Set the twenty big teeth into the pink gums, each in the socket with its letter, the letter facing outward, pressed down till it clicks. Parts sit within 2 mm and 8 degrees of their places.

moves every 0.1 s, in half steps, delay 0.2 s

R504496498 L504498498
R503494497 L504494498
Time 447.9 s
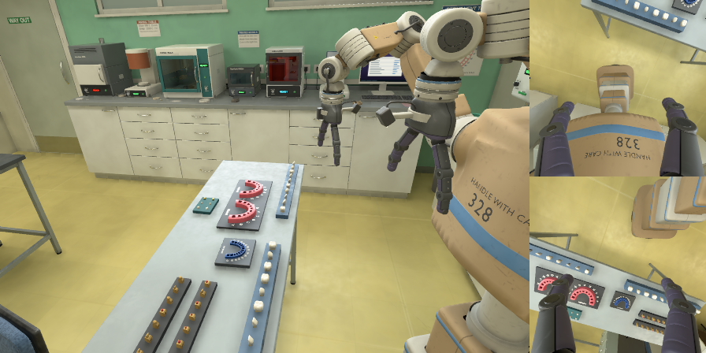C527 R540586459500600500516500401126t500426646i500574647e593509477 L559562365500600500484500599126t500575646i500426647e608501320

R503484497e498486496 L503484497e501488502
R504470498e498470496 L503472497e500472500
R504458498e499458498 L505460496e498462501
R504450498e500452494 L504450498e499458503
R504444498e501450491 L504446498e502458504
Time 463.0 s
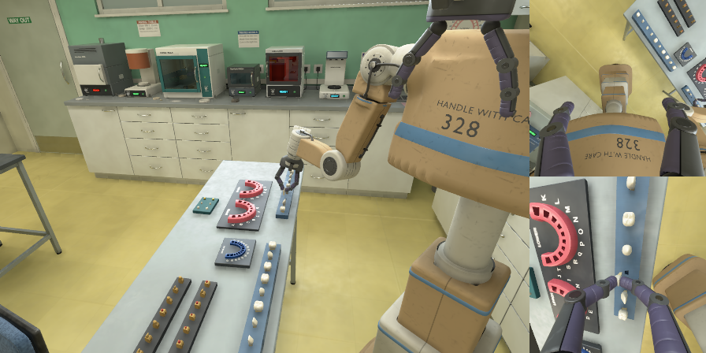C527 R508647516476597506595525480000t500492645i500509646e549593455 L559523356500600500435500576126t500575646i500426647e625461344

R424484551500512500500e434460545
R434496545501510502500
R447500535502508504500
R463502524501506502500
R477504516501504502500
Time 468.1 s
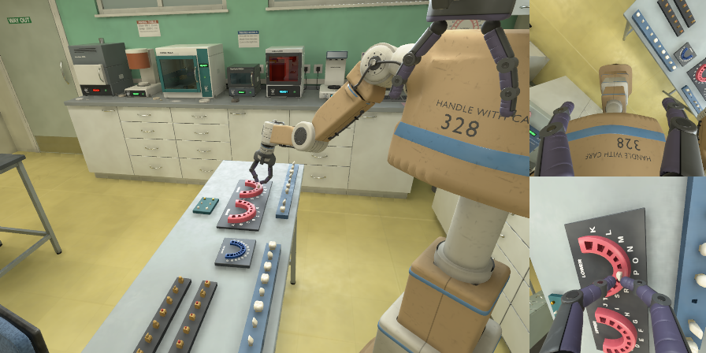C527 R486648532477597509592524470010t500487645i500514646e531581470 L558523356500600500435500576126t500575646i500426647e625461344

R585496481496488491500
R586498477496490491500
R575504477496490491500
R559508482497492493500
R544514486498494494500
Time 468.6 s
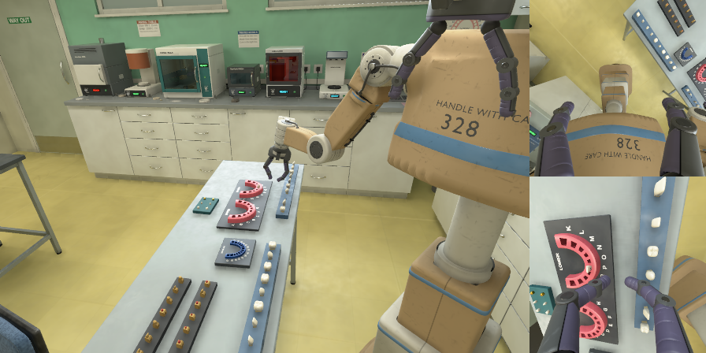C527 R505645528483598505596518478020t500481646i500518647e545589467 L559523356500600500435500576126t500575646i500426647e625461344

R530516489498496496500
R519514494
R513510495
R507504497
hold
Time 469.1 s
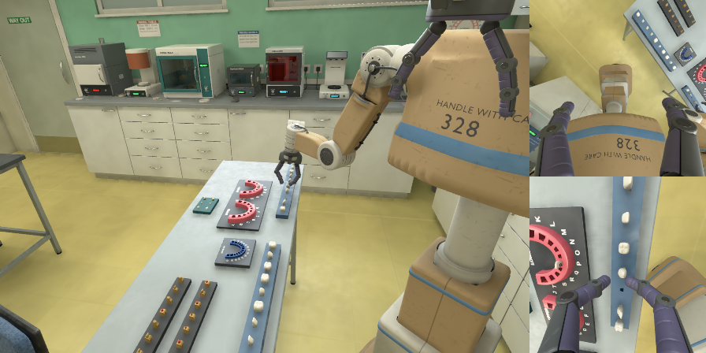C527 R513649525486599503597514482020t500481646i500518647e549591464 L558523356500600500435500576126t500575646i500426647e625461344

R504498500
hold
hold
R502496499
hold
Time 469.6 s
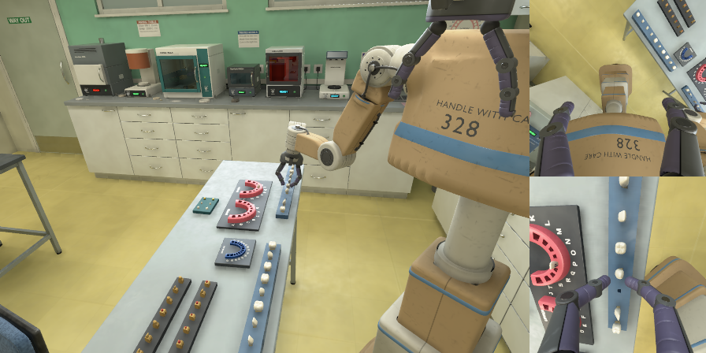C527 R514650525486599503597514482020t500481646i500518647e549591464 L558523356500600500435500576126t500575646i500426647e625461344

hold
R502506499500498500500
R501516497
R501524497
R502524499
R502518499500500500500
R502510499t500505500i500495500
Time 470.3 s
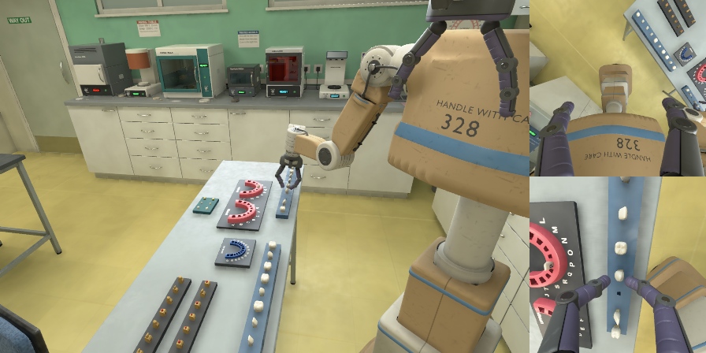C527 R514654525486599503597514483020t500481646i500518647e547591463 L558523356500600500435500576126t500575646i500426647e625461344

hold
Rt500505500i500495500
Rt500505500i500495500
Rt500506498i500492497
Rt500515492i500476488
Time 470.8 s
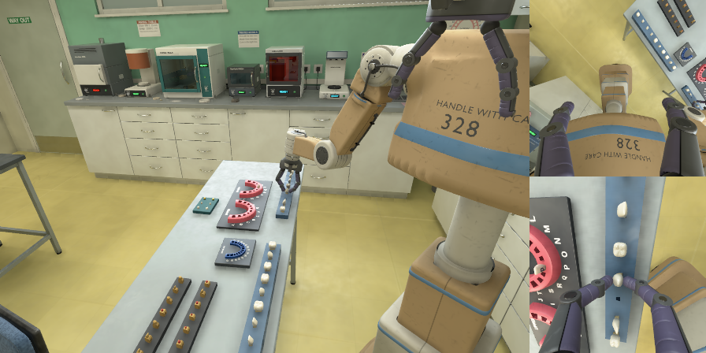C527 R514657524486599502597514482012t500486646i500515647e546591463 L559523356500600500435500576126t500575646i500426647e625461344

Rt500524486i500464477
Rt500526484i500461474
R504494498t500526485
R504482498i500462475
R502468499500498500500
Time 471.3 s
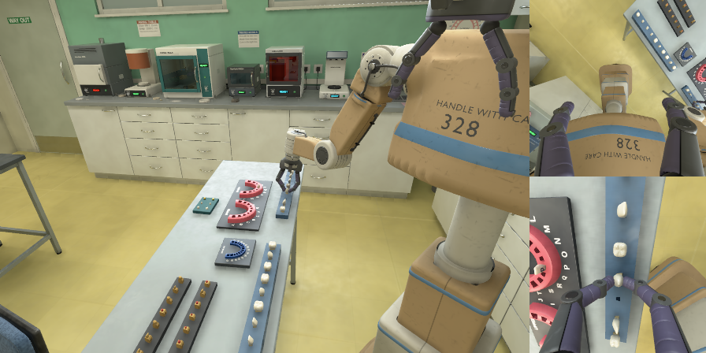C527 R514657525486599502597514482007t500488645i500513646e546591463 L558523356500600500435500576126t500575646i500426647e625461344

R492458492500492500500t500525486
R478452483500484500500
R456444473500470500500
R434442461498454501500
R416462449498442501500
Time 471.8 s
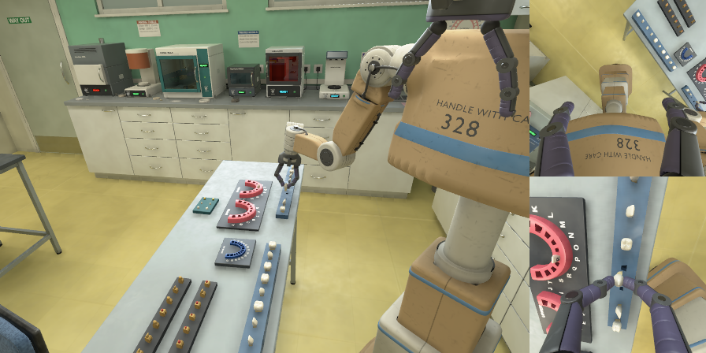C527 R510647522487599502599514491007t500489645i500513646e549591465 L559523356500600500435500576126t500575646i500426647e625461344

R407484444498434501500
R410494445498436501500
R416496449498442501500
R433500459499454503500
R447502468499462503500
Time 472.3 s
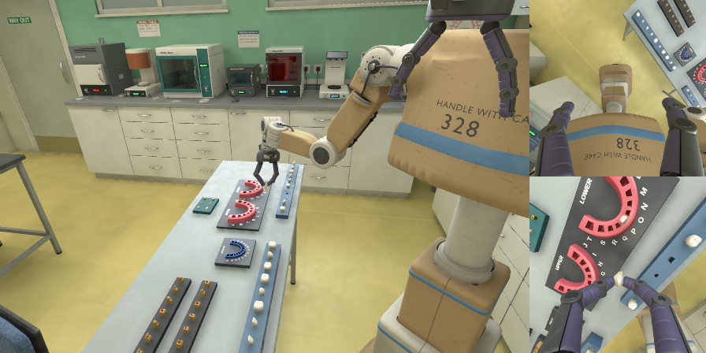C527 R487641508489599494589512544007t500489645i500513646e538587464 L558523356500600500435500576126t500575646i500426647e625461344

R464506476499472503500
R476510484499482503500
R485508489499490503500
R493504494501494502500
R499502498
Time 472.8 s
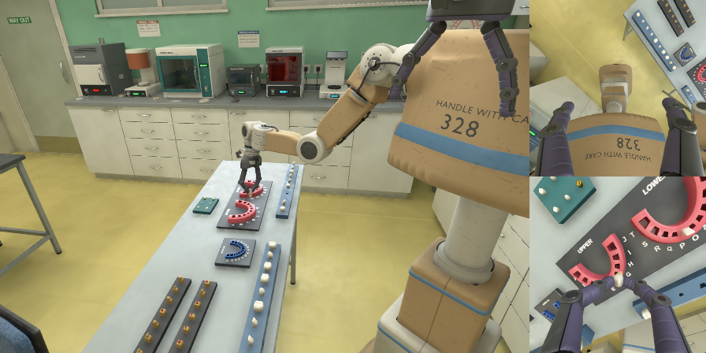C527 R475644501491599491574513566007t500489645i500513646e531583463 L559523356500600500435500576126t500575646i500426647e625460344

hold
R504496498
hold
hold
hold
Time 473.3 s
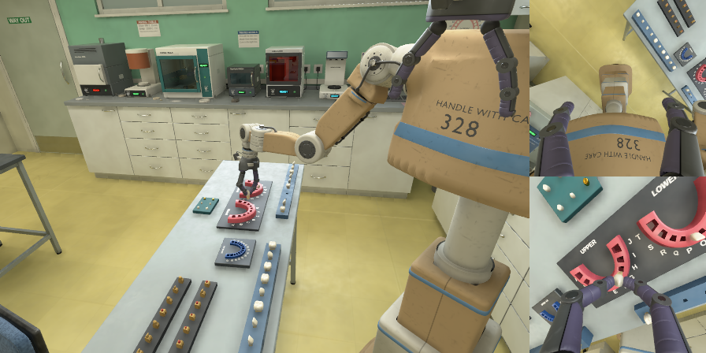C527 R474645501490599491572513568007t500489645i500513646e531583462 L558523356500600500435500576126t500575646i500426647e625460344

R503504497502502499500
R502512495504504498500
R501516497502504499500e498500501
R501516502
R503510501
R504504498
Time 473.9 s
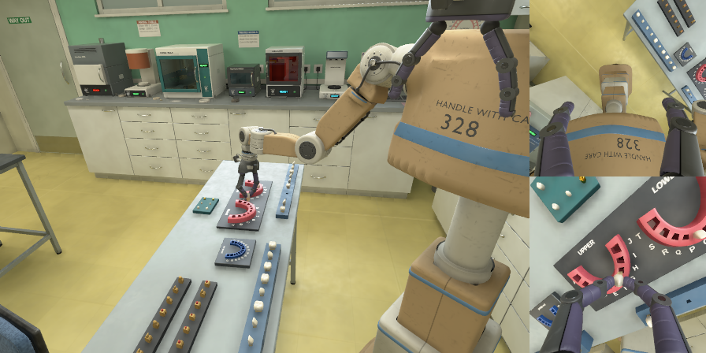C527 R474648500491599492574512566007t500489645i500513646e531584462 L558523356500600500435500576126t500575646i500426647e625461344

hold
hold
hold
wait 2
R503498501502500499500
R503500501
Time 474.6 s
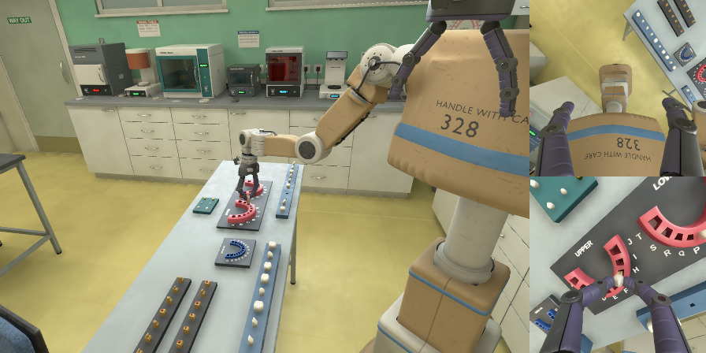C527 R473650500491599492574512566007t500489645i500513646e531584462 L558523356500600500435500576126t500575646i500426647e625461344

R504504500
R506510498
R506514498
R502518499
R502520499
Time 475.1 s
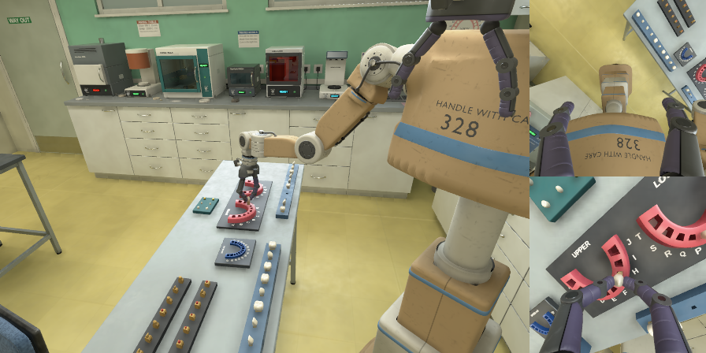C527 R474653500491599493574511566007t500489645i500513646e530584462 L558523356500600500435500576126t500575646i500426647e625461344

R502520499
R504518498
R504522498
hold
hold
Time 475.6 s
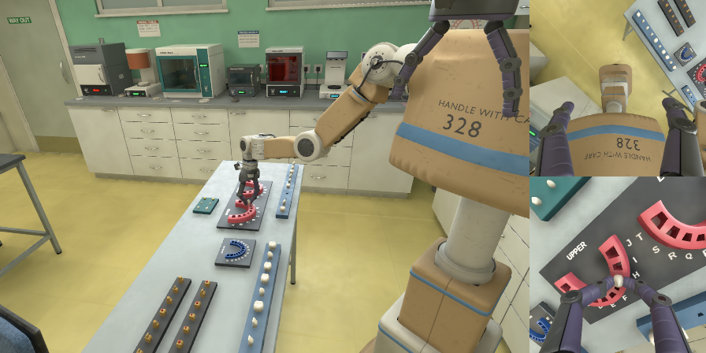C527 R474656501491599493574511566007t500488645i500512645e529582463 L559523356500600500435500576126t500575646i500426647e625461344

R502508499
R502496499
R504492498
R504488498
hold
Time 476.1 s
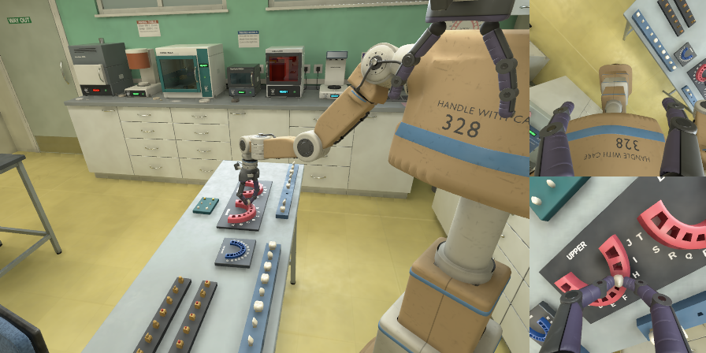C527 R474655500492599493574511566007t500488645i500512645e530583462 L558523356500600500435500576126t500575646i500426647e625461344

R502488499
hold
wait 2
R502490499t500513494i500478490
Rt500500499i500499500
R504480498t500498500i500502500
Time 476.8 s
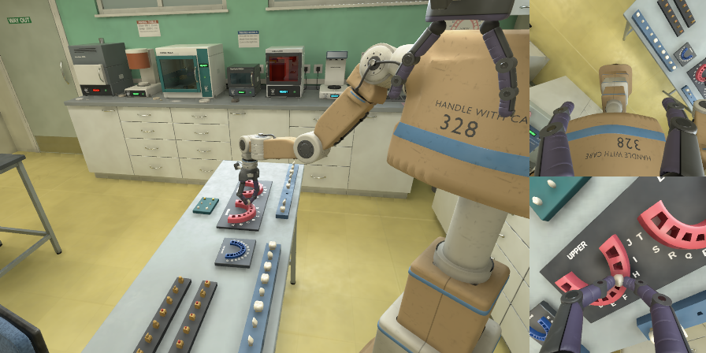C527 R474655500491599493574511566008t500489645i500513646e530583462 L558523356500600500435500576126t500575646i500426647e625460343

R506466500500502500500t500496500i500503499
R516458502500508500500
R528456505498516501500i500501500
R549466508497530503500t500498501
R568482508495544504500i500500501
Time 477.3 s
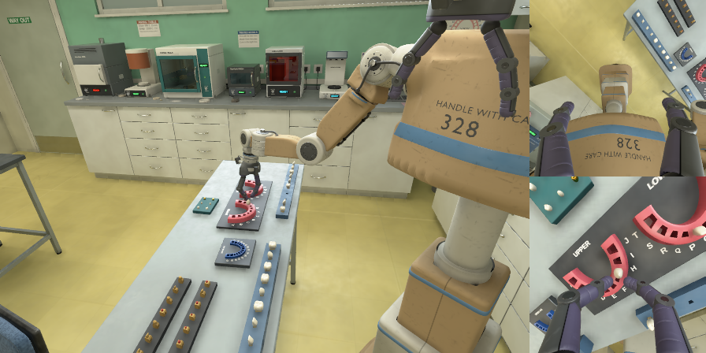C527 R476647501490599494578512562015t500485645i500516646e533586461 L558523356500600500435500576126t500575646i500426647e625461344

R586492507495558504500t500498501
R596498505496564506500i500501500
R592500503496562506500
R584500499498558505500
R568504497499548503500
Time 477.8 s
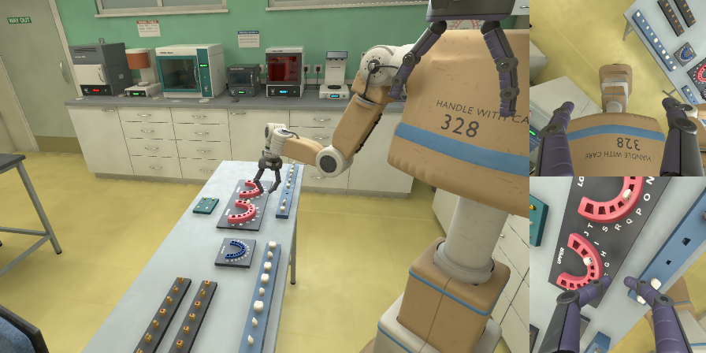C527 R497644503481598498597519516017t500483646i500517647e550594455 L559523356500600500435500576126t500575646i500426647e625461344

R557508496499538503500
R540512496499526503500
R526514495501518502500
R516514497500512500500
R510508498500506500500
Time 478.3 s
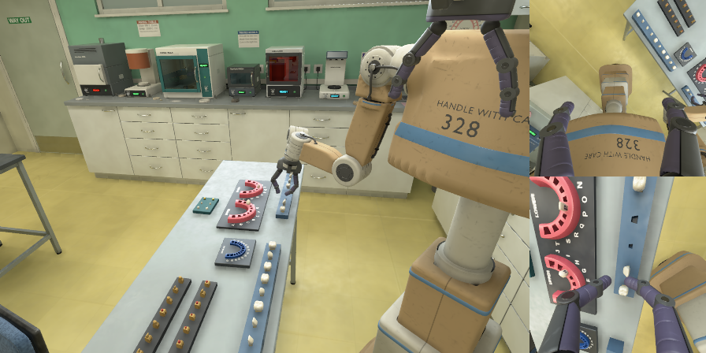C527 R509647502478597504596523485018t500483646i500517647e558596447 L558523356500600500435500576126t500575646i500426647e625461344

R506504500
R506500500
hold
hold
hold
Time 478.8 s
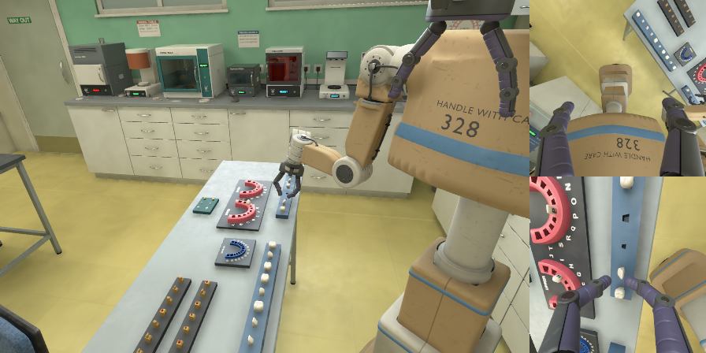C527 R510649502478597504596523483018t500483646i500517647e557596446 L559523356500600500435500576126t500575646i500426647e625461344

R502508499
R504520498
R504526498
R502526499
R503518501
R503510501
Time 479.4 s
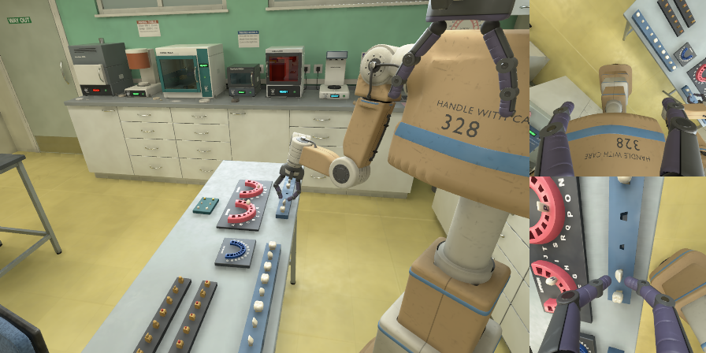C527 R510654502478597504596523483018t500483646i500517647e552595442 L558523356500600500435500576126t500575646i500426647e625461344

hold
hold
hold
Rt500505500i500495500
R504498498
Rt500505500i500495500
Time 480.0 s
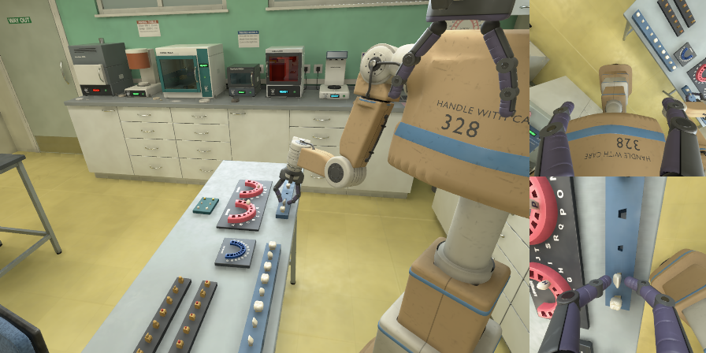C527 R510656502478597504596523483018t500483646i500517647e551595441 L559523356500600500435500576126t500575646i500426647e625461344

Rt500505500i500495500
Rt500503500i500495500
Rt500505498i500492497
Rt500515492i500477488
Rt500525485i500465477
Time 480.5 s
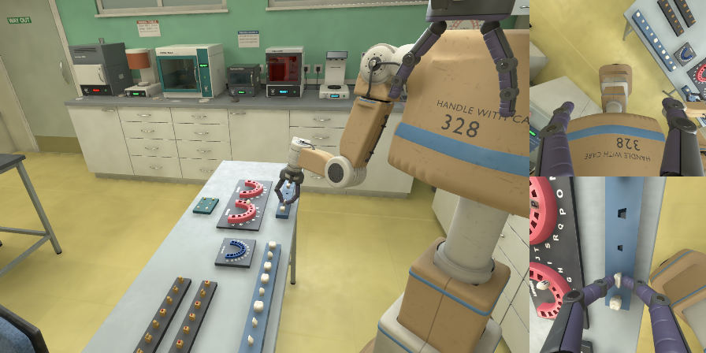C527 R510656502478597504596523483007t500488647i500512647e551595441 L559523356500600500435500576126t500575646i500426647e625461344

R503494501t500527483i500463474
R503482501i500463475
R500468500t500526485
R490456496500498500500
R475450491500494500500
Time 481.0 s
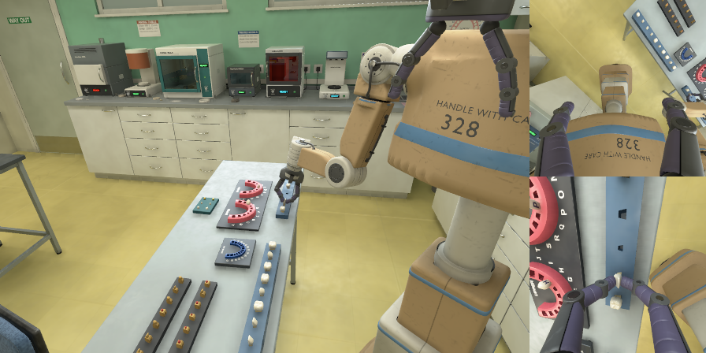C527 R510654502478597504596522483002t500491645i500510646e554596443 L558523356500600500435500576126t500575646i500426647e625461344

R449446487498488501500e508498540
R429446480498484501500
R416464477498480501500
R412486476499478503500
R422496479499482503500
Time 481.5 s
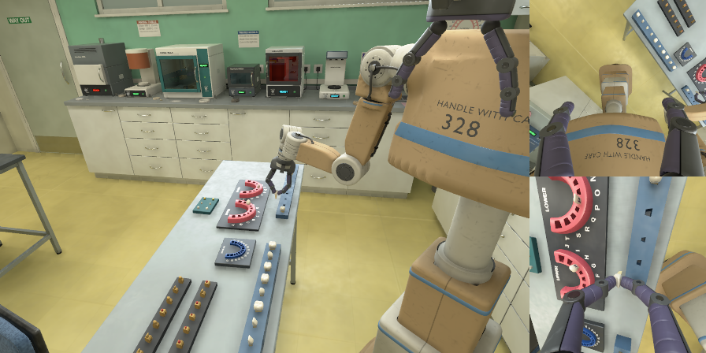C527 R497642498478598503597522492002t500491645i500510646e554595453 L559523356500600500435500576126t500575646i500426647e625461344

R440500482499486503500
R458504487499490503500
R473508492501494502500
R485506495501496502500
R494504496
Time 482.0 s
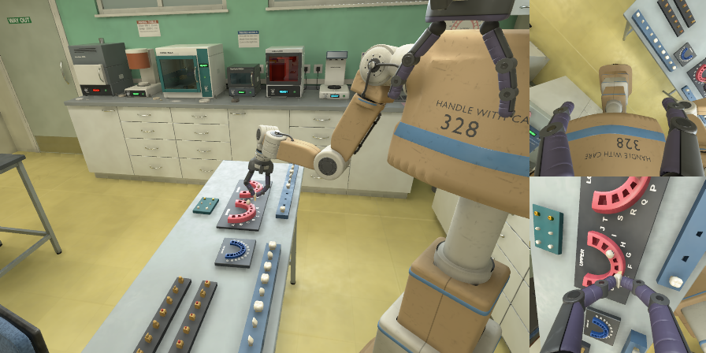C527 R480643494478597499597522505002t500491645i500510646e542591452 L558523356500600500435500576126t500575646i500426647e625461344

hold
R501498497
R502498499
R502498499500498500500
hold
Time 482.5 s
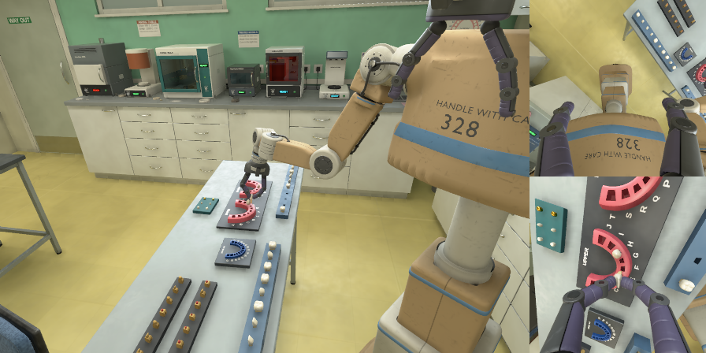C527 R478644493477597499597523506002t500491645i500510646e540591451 L558523356500600500435500576126t500575646i500426647e625461344

R504496500500500500500
hold
R504504498499502498500
R502512499501502497500
R503514501
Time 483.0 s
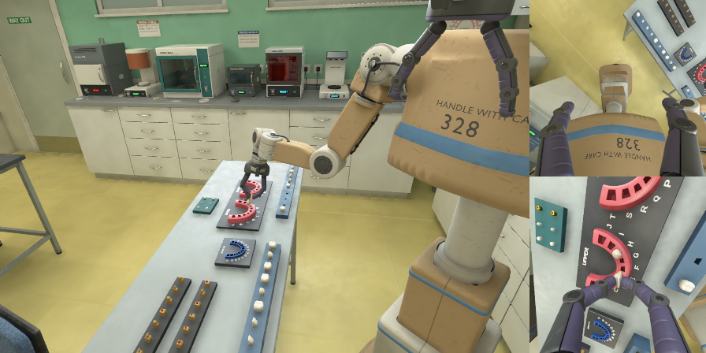C527 R478645493478598498597522506002t500491645i500510646e540591451 L559523356500600500435500576126t500575646i500426647e625461344

R503514503
R503510501500500500500
R504506498
hold
hold
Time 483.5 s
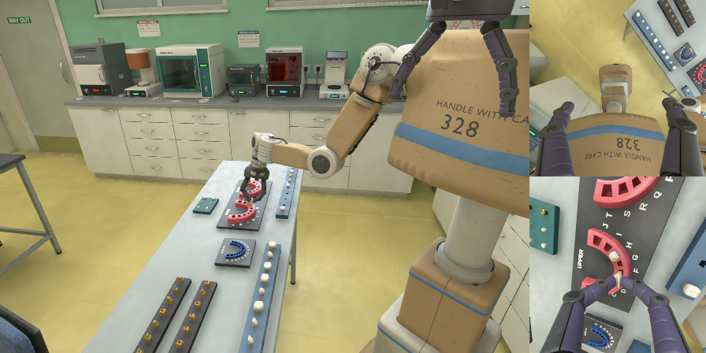C527 R478649493479598499598521506002t500491645i500510646e539590450 L558523356500600500435500576126t500575646i500426647e625461344

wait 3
R502498499500502500500
R501500497
R500504496
R503508497
R504514498
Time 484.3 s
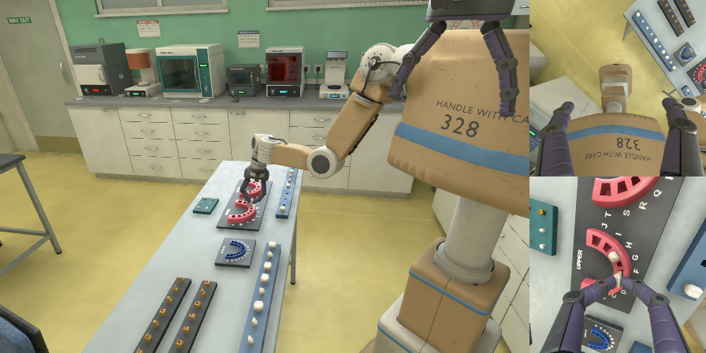C527 R478650493479598499598521505002t500491645i500510646e538590449 L558523356500600500435500576126t500575646i500426647e625461344

R503518501
R503520501
R503518501
R502514499
R504518498
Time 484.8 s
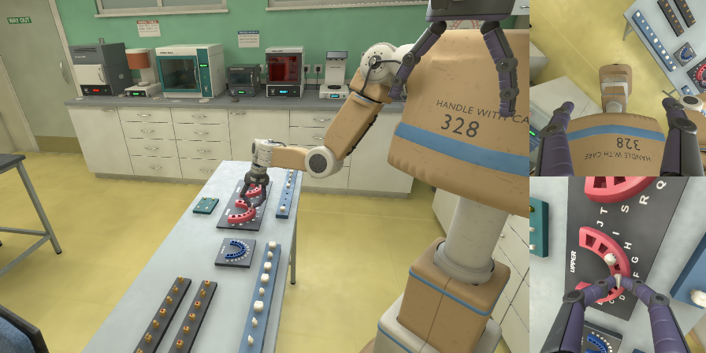C527 R478655493479598499598521505002t500491645i500510645e537589448 L559523356500600500435500576126t500575646i500426647e625461344

hold
hold
R503506501
R503496501
R503490501
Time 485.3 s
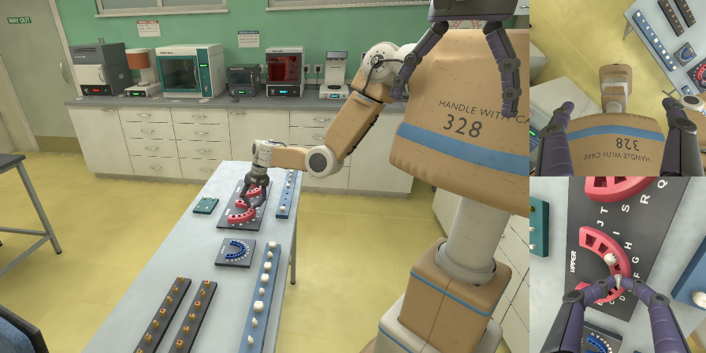C527 R478655493479598499598521505002t500491645i500510645e536589448 L559523356500600500435500576126t500575646i500426647e625461344

R503488501
R504488500
hold
hold
hold
